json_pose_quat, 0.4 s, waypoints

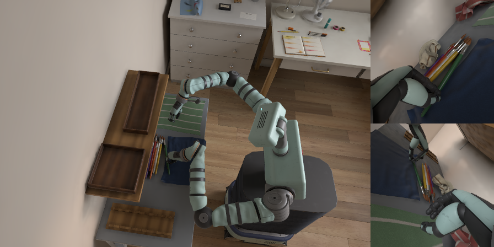R 631 -221 868, 4 5 -100, 59 81 7, 16, tips 13 25 104, 18 53 105, 4 54 106. L 611 17 833, 11 0 -99, -99 0 -11, 0, tips 13 -35 104, 18 -43 106, 3 -43 105. Base. Camera 523 629 2111, 3 -55 -83, -99 -12 4
{"right": {"position": [0.631, -0.221, 0.868], "rotation": [0.012, 0.310, 0.950, 0.033], "gripper": 0.016, "thumb": [0.013, 0.025, 0.104], "index": [0.018, 0.053, 0.105], "middle": [0.004, 0.054, 0.106]}, "left": {"position": [0.611, 0.017, 0.833], "rotation": [0.037, -0.704, 0.708, -0.039], "gripper": 0.000, "thumb": [0.013, -0.035, 0.104], "index": [0.018, -0.043, 0.106], "middle": [0.003, -0.043, 0.105]}, "base": [0.000, 0.000, 0.000]}

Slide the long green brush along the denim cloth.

{"right": {"middle": [0.004, 0.053, 0.106]}, "left": {"position": [0.618, 0.009, 0.833], "rotation": [0.031, -0.722, 0.691, -0.032], "thumb": [0.013, -0.031, 0.104], "index": [0.017, -0.049, 0.105], "middle": [0.003, -0.050, 0.105]}}
